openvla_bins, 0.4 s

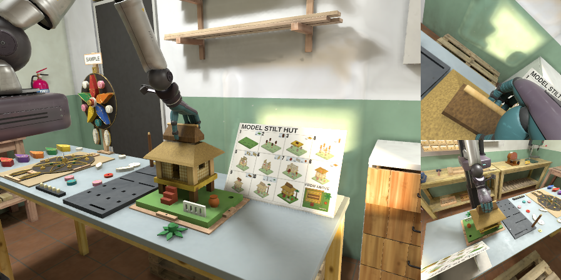R -100 -20 1058, 4 97 24, 54 -22 81, 51, tips 15 11 124, 21 77 126, 4 78 126, -13 78 121, -28 74 109. Base. Camera 455, -4 -97 -23

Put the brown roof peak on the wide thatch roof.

129 132 129 128 128 128 97 127 116 130 128 134 129 128 131 129 128 129 128 128 128 128 128 128 128
